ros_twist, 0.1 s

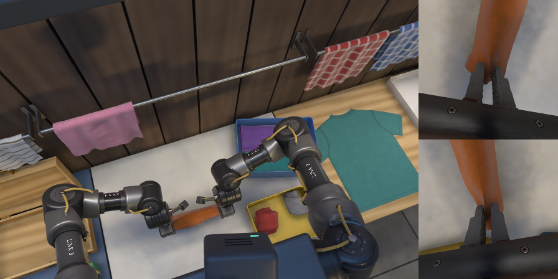R 345 -100 89, 4 7 -100, 100 0 4, 9. L 345 103 90, 3 -7 -100, -100 -1 -3, 13. Camera 109 27 1284, 39 -13 -91, -31 -95 0

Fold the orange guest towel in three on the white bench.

right_twist: {linear: {x: 0.000, y: 0.000, z: 0.000}, angular: {x: 0.00, y: 0.00, z: 0.00}}
right_gripper: {position: 0.004}
left_twist: {linear: {x: 0.000, y: 0.002, z: -0.010}, angular: {x: 0.00, y: 0.00, z: 0.00}}
left_gripper: {position: 0.012}
